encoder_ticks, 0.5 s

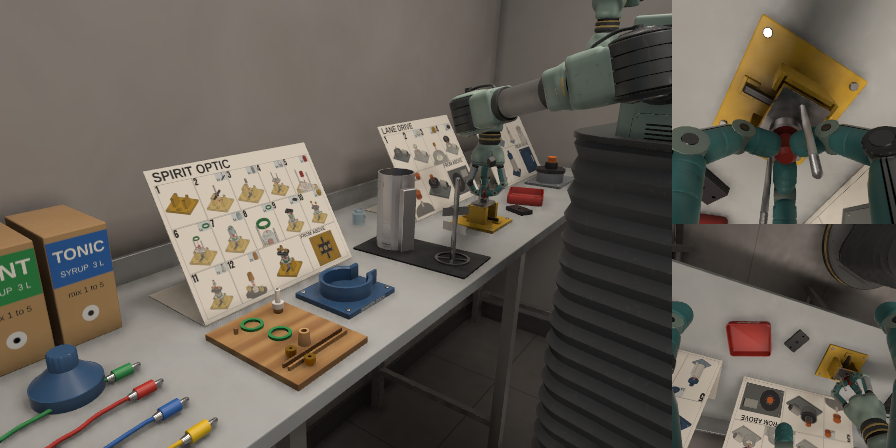R joints -18 128 21 111 -83 91 93, 394 -383 371, 0 0 -100, 0 100 0, 142, tips 0 -82 147, 71 41 147, -71 41 147. L joints 74 -3 -86 66 -141 106 107, 522 -81 84, 0 0 -100, 31 95 0, 10, tips 0 14 132, 11 -5 132, -12 -6 132. Torso joints 479. Base. Camera -306 1088 458, 75 -58 -32, -61 -79 -1
1846,3506,2286,3315,1100,3086,3109,142,0,-82,147,71,41,147,-71,41,147,2885,2016,1070,2798,448,3254,3266,10,0,14,132,11,-5,132,-12,-6,132,479,0,0,2048

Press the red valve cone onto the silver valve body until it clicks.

1846,3506,2286,3315,1100,3086,3110,142,0,-82,147,71,41,147,-71,41,147,2895,2019,1074,2810,448,3267,3267,0,0,2,125,-4,3,119,4,4,119,479,0,0,2048
